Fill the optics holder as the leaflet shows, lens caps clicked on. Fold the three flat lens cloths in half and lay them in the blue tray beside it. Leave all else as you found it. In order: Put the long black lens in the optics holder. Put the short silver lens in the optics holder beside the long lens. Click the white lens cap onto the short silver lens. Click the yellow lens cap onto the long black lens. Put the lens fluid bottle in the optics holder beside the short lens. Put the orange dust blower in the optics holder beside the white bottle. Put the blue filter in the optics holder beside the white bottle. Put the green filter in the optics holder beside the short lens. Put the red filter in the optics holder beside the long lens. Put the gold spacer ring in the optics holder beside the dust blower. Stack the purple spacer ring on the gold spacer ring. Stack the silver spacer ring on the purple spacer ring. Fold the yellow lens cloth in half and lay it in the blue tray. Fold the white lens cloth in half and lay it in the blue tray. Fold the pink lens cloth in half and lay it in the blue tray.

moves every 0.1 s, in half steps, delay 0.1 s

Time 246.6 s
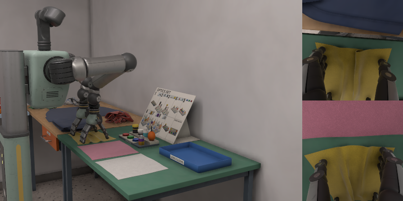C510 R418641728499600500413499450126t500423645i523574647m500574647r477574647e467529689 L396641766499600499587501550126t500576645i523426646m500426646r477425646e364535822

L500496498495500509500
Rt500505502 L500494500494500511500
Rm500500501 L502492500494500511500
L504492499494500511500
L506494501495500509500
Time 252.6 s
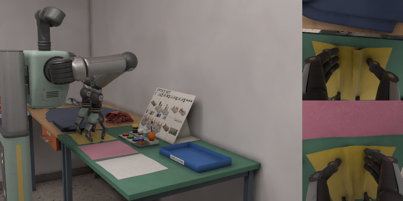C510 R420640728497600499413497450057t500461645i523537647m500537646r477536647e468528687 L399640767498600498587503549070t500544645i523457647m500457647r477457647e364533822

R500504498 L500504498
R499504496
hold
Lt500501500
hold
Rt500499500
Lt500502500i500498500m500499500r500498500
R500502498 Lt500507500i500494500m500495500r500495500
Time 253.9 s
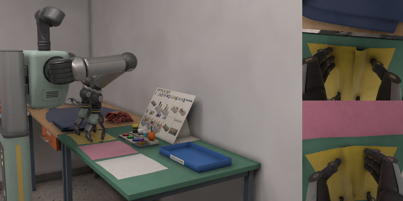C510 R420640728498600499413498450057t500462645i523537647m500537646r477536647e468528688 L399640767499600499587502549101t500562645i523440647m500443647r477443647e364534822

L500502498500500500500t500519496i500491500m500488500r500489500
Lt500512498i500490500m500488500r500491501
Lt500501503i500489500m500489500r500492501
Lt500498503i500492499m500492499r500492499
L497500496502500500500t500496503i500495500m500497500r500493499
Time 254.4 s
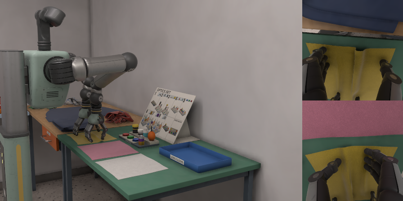C510 R420640729498600499413498450057t500462645i523537647m500537646r477537647e468528688 L399641768498600498587502549126t500579643i523425646m500425646r477428647e364534822

Lt500496502i500500501m500501500r500495498
Lt500495503i500502501r500500499
Rt500498500 Li500503500r500502500
Lt500494502i500503500
Ri500501499 Lt500494502i500503500
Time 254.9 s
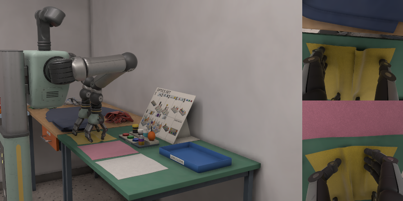C510 R420640728498600499413498450057t500461645i523537647m500537646r477536647e468528688 L399641767499600499587501549126t500578644i523425646m500426646r477425646e365534822

Rt500498501 L500502498500500500500t500494502
hold
Ri500500501 Lt500495502
Lt500495502r500501501
Li500502501
Ri500499500 Lt500495502m500500501
hold
Lm500501501
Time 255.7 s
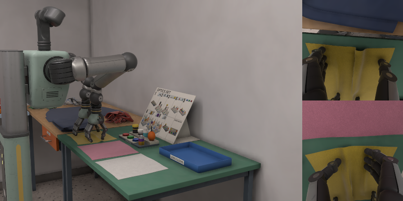C510 R420640728498600499413498450057t500461645i523537647m500537646r477536647e468528688 L399641767499600500587501549126t500576645i523426646m500425647r477425647e365534822

Li500502501r500502500
hold
Lm500501500
Lt500495503
Lt500495502i500503501m500502500r500503501
L498500498t500493500i500506500m500505500r500506500
Lt500490500i500509500m500508500r500509500
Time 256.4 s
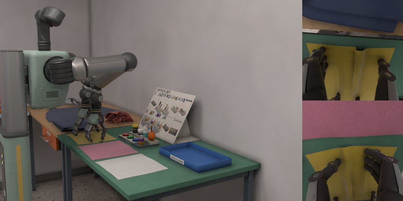C510 R420640728498600499413498450058t500461645i523537647m500537646r477536647e468528688 L399641767499600500587501549126t500574645i523428647m500428647r477429647e365534822

L500496498t500489500i500511500m500510500r500510500
L500494498t500489500i500511500m500511500r500510500
Rt500498500 L500492498t500491500i500511500m500511500r500510500
L500490498t500493500i500511500m500511500r500511500
L497492496t500494500i500511500m500511500r500511500
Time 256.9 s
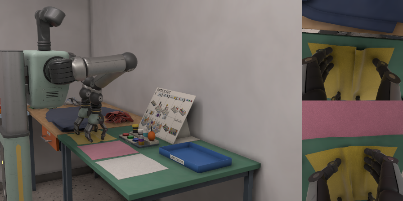C510 R420640728498600499413498450057t500461645i523537647m500537646r477536647e468528688 L399639767499600499587501549098t500560645i523446647m500445647r477445647e364533822

L495496495t500494500i500505500m500504500r500505500
L495496495t500493500i500504500m500504500r500504500
L495498495t500494500i500501500m500499500r500501500
L495498495t500495500i500506500m500505500r500506500
L495500495t500501499i500501500m500501500r500501500
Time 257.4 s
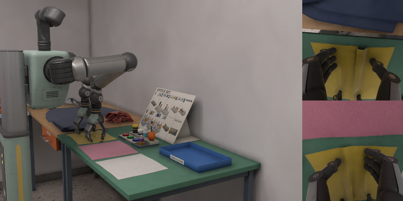C510 R420640728498600499413498450057t500461645i523537647m500537646r477536647e468528688 L397639767499600499587501549084t500552646i523453647m500451647r477453647e364533822

L495500497t500499499m500502500
L495498495t500498500i500500501r500501500
L495498495t500488500i500505500m500505500r500505500
L497500494t500498500i500499500m500501500r500499500
Lt500499500i500498500r500498500
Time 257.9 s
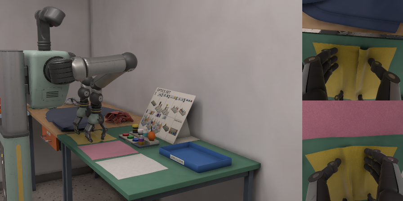C510 R420640728498600499413498450058t500461645i523537647m500537646r477536647e468528688 L396639766499600499587501550074t500546645i523456647m500455647r477456647e364533822

L497502496i500497500
L495504497t500501500
L497506496
L500506498
L500504498
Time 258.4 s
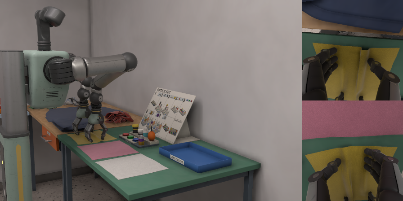C510 R420640728498600499413498450058t500461645i523537647m500537646r477536647e468528688 L396640766499600499587501549077t500548645i523453647m500454647r477453647e364534822

L500502498
L500504498
Lm500499500
Lt500501500
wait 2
Rt500503500i500496500m500497500r500497500 Lt500497500i500503500m500503500r500503500
Rt500505500i500495500m500495500r500495500 Lt500496500i500505500m500505500r500505500
Ri500495500
Rt500505500i500495500m500495500r500495500 Lt500496500r500505500
Rt500505500i500495500m500495500r500495500 Li500505500m500505500r500505500
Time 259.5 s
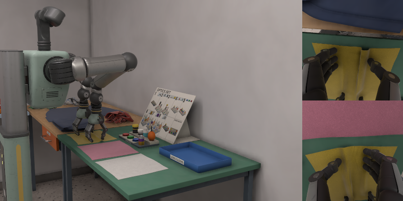C510 R420640729498600499413498450052t500463645i523534647m500532646r477532647e468528688 L396640766499600499587502549076t500548645i523454647m500454647r477455647e365534822

Ri500495500m500495500r500495500 Lt500496500r500505500
Rt500501500i500494500m500495500r500495500 Lt500501500i500505500m500505500r500505500
Ri500494500m500495500r500495500 Li500505500m500505500r500505500
Ri500494500m500495500r500495500 Li500505500m500505500r500505500
Ri500494499m500495500r500495500 Li500505500m500505500r500505500
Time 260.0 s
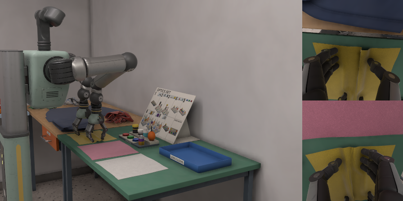C510 R420640729498600499413498450045t500463645i523529647m500525646r477525647e468528688 L396640765498600499587502549073t500548645i523456646m500457647r477458646e365534822

Rt500501500i500494499m500495500r500495500 Li500505500m500505500r500505500
Ri500494499m500495500r500495500 Li500505500m500505500r500505500
Ri500495500m500495500r500495500 Li500505500m500505500r500505500
Ri500495500m500495500r500495500 Li500505500m500505500r500505500
Ri500496500m500495500r500495500 Li500505500m500505500r500505500
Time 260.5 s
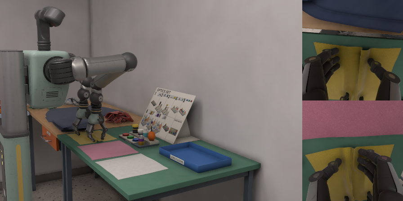C510 R420640729498600499413498450037t500463645i523522646m500518646r477518647e468528688 L396640765498600499587502549071t500548645i523458647m500460647r477460647e365534822

Ri500495500m500495500r500495500 Li500505500
Ri500495500m500495500r500495500 Li500505500m500505500r500505500
Ri500495500m500495500r500495500 Li500505500
Ri500495500m500495500r500495500 Lm500505500r500505500
Ri500495500m500495500r500494500 Li500505500m500505500
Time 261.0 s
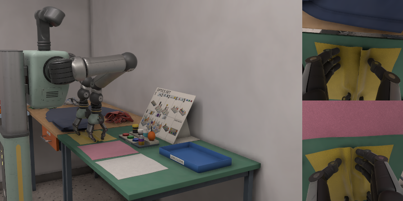C510 R420640728498600499413498450031t500462645i523515647m500511647r477511647e468528688 L396640765498600499587502549069t500548645i523460647m500461647r477461647e365534822

Ri500495500m500494500r500494500 Lr500505500
Rt500501500i500495500m500494500r500494500 Li500505500m500505500
Ri500494500m500494500r500494500 Lm500505500r500505500
Ri500494500m500494500r500494500 Li500505500m500505500r500505500
Ri500494500 Lm500505500r500505500
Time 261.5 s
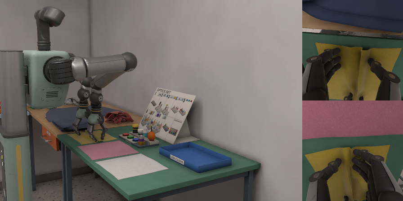C510 R420640728497600499413497450023t500462645i523509647m500504647r477503647e468528687 L396640765498600499587502549068t500549645i523461647m500463647r477463647e365534822

Ri500494500 Li500505500m500505500r500505500
Ri500493499r500499499 Lm500505500r500505500
Rt500508499i500495498m500495498r500496498 Li500505500m500506500r500505500
Rt500516497i500491496m500492496r500492496 Li500505500r500505500
Rt500523494i500489494m500489494r500490494
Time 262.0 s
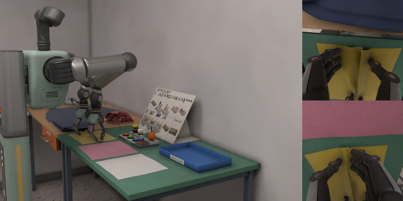C510 R420640729498600499413497450011t500468644i523502646m500497645r477497645e468529688 L396640765498600499587503549067t500549645i523463647m500464647r477464647e365534822

Rt500520494i500490495 Li500505500r500506500
Rt500515495i500492497m500495497 Li500505500
Rt500513496i500494499r500498499 Li500506499m500506499
Lr500506499
Lm500506500r500501500
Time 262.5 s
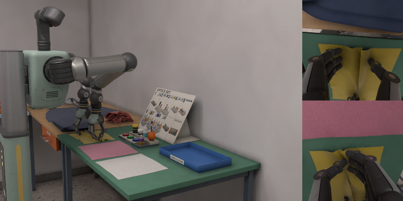C510 R420640728497600499413497450000t500478642i523492643m500496644r477492642e468529687 L396640765498600499587502549061t500548645i523467646m500469646r477465647e364534822

Rt500512496 Li500505500m500505500
Lm500505500r500501500
Li500504500
Li500505500
Lm500501500
Li500505500
hold
Li500505500
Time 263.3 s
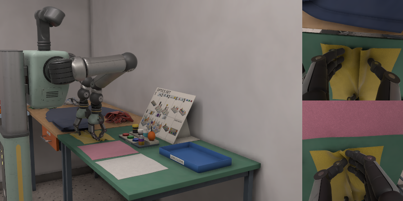C510 R420640728497600499413497450000t500479643i523492643m500497644r477492642e468529687 L396640765498600499587502549060t500548645i523472647m500471647r477464647e365534822

Lt500494500i500503499m500503499r500503499
Lt500485499i500507498m500507498r500507498
Lt500477497i500512497m500511497r500511498
Lt500477496i500514497m500512497r500512498
L498502498500500500500t500480496i500514498m500512498r500512499
Lt500484497i500512499m500511499r500512499
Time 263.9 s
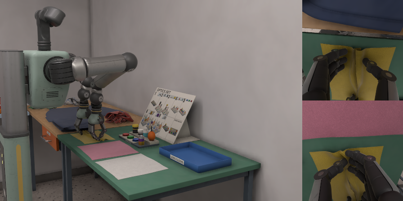C510 R420640729497600499413497450000t500479643i523492643m500497644r477492642e468529687 L396641766499600499587502549028t500528643i523483644m500482644r477475645e365535822

Lt500488497i500511498m500510499r500512498
L500500498t500490497i500510498m500510499r500512498
Lt500492498i500509499m500509499r500510499
Lt500493499i500507500m500507500r500507500
Lt500493499i500506500m500507499r500506500
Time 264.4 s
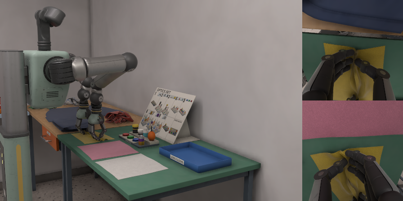C510 R420640729497600499413497450000t500479643i523492643m500497644r477492642e468529687 L396641766499600499587502550001t500514640i523497643m500495643r477491643e365535822

Lt500492498i500506499m500509498r500505499
L500500498498500502500t500491497i500507498m500510497r500505499
R500502498498500502500 L500500498t500490496i500507498r500505499
Lt500489496m500511497
Li500506498
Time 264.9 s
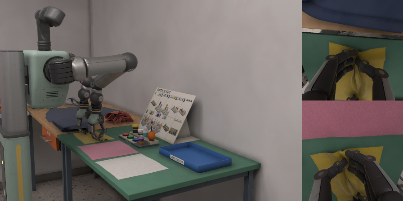C510 R420640729497600498413496450000t500479643i523492643m500497644r477492642e468529687 L396641766498600498587503550000t500514641i523502644m500496645r477497643e364534822

Lt500488495r500503499
Lt500487495m500512495r500504499
Li500505498
L500502498
L500502498500500502500i500505498
Lt500486494i500505498m500513495r500504499
hold
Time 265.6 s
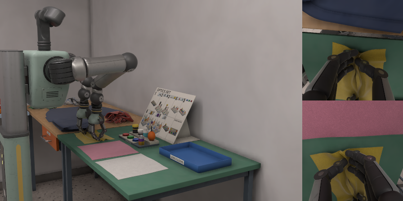C510 R420640729497600498413496450000t500479643i523492643m500497644r477492642e468529687 L396640766497600498587503550000t500514642i523505644m500496646r477498643e365534822

L500502498498500500500i500505498
Lm500514495
Lt500486494
L500502498500500502500
Lr500503498
